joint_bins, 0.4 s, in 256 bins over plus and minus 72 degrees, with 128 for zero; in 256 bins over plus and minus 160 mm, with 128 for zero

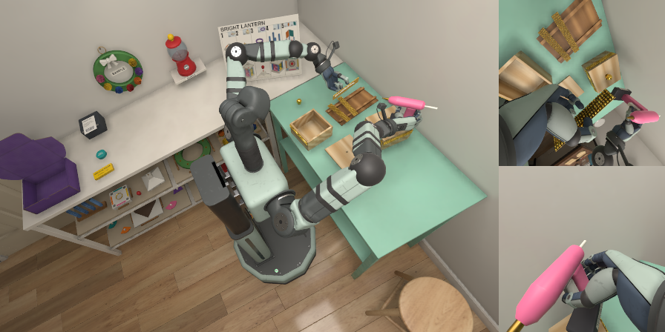R joints 132 10 44 98 40 38 72, 666 -46 240, 72 61 -33, 64 -77 0, 45, tips 12 9 105, 18 66 105, 3 66 106, -11 67 103. L joints 148 49 33 100 11 -45 100, 538 152 275, 32 -95 -3, 1 -3 100, 11, tips 14 -22 91, 14 -55 92, 5 -37 57, -8 -32 50. Torso joints 656. Base. Camera -4 -480 1173, 4 50 -86, 89 -42 -20

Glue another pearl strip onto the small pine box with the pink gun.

129 130 126 130 125 129 126 95 128 128 128 128 128 128 128 128 128 128 128 128 149 147 99 131 140 114 99 0 128 128 128 128 128 128 128 128 128 128 128 128 128 128 128 128
